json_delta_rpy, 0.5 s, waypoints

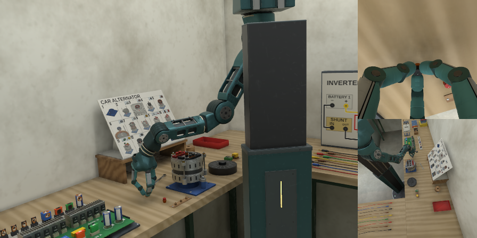R -62 492 41, 0 0 -100, -19 -98 0, 8, tips 0 -11 152, 11 6 152, -11 6 153. Base. Camera -1363 409 552, 98 -5 -18, -6 -100 -6

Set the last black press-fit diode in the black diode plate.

{"arm": {"position": {"x": 27.5, "y": -51.2, "z": 84.8}, "rotation": {"roll": -0.1, "pitch": -0.1, "yaw": -0.7}, "grip": 0.00, "thumb": {"thumb_x": 0.0, "thumb_y": 9.5, "thumb_z": -4.5}, "index": {"index_x": -12.0, "index_y": -6.5, "index_z": -7.0}, "middle": {"middle_x": 12.5, "middle_y": -7.5, "middle_z": -7.5}}}
